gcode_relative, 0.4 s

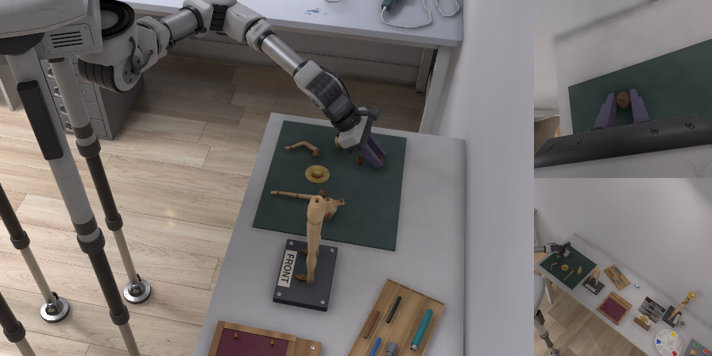R 813 -122 22, 55 -33 -77, -51 -86 0, 25. Base. Camera 342 -1086 1098, 14 66 -74, 98 -21 -1

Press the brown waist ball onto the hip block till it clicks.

G91 G1 X-16.9 Y-16.1 Z45.2 A0.0 B0.0 C-0.3 S0.0
